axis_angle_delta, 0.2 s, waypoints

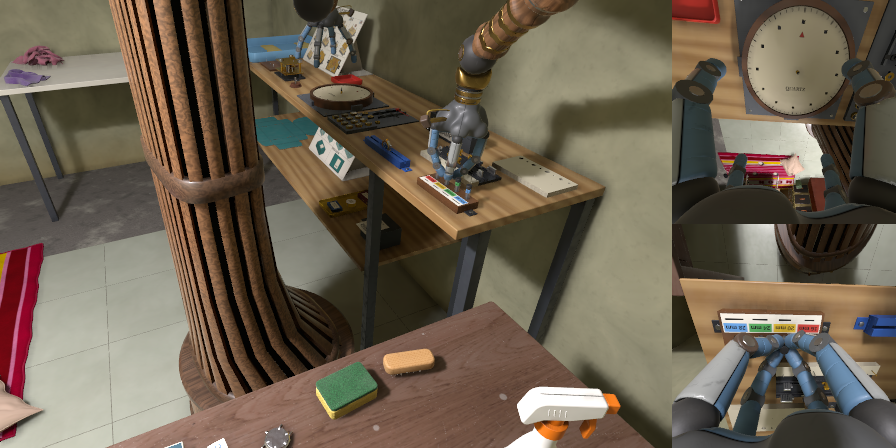R 400 -331 958, -4 6 -100, 79 61 0, 10, tips 0 -14 179, 15 0 180, 0 16 179, -15 0 179. L 550 460 1072, 0 0 -100, 64 -77 0, 195, tips 0 110 179, 110 0 179, 0 -110 179, -110 0 179. Base. Camera -395 -981 1447, 47 69 -55, 82 -57 0

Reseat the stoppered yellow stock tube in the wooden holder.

right position: 0.1 -0.1 -0.2; gripper: 0.0; thumb: 0.0 0.4 -0.2; index: -0.5 0.0 -0.3; middle: 0.0 -0.4 -0.2; ring: 0.5 -0.1 -0.2
left position: 0.0 0.0 0.0
base: 0.0 0.0 0.0
